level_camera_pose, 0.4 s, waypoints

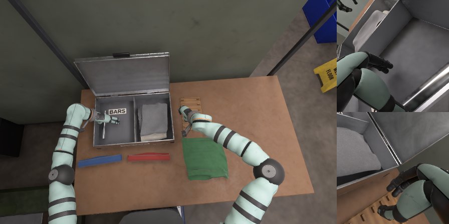R 79 919 316, -2 100 5, -45 -5 89, 27, tips 12 20 104, 18 59 105, 3 58 105. L -320 1012 306, 0 100 1, -100 0 -9, 81, tips 13 11 103, 18 -89 104, 3 -89 105. Base. Camera 1891, 0 94 35, 100 0 0
R520730329498600505455495589027t500500500i500500500m500500500 L420753326500600501400500491081t500500500i500500500m500500500 B500500500

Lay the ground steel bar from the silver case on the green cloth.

R520730329498600505455495589026i500501500 L420756327500600501400500491081
